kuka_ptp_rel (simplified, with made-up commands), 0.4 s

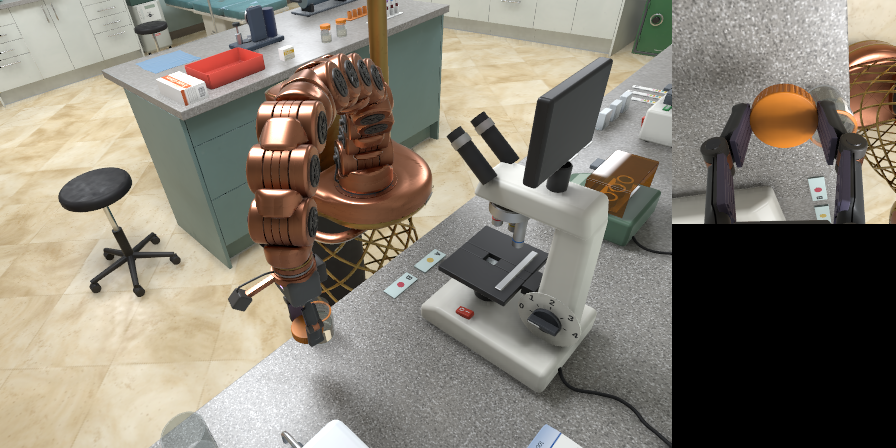R joints 30 15 16 10 -22 30 -135, 411 -507 115, 0 -1 -100, -98 18 0, 52. Torso joints 582. Camera 857 -768 717, -62 49 -61, 68 73 -10

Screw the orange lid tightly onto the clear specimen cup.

PTP_REL {A1 2.86, A2 -4.43, A3 -0.32, A4 6.11, A5 -4.47, A6 -3.15, A7 7.92}
GRIP(43.0)
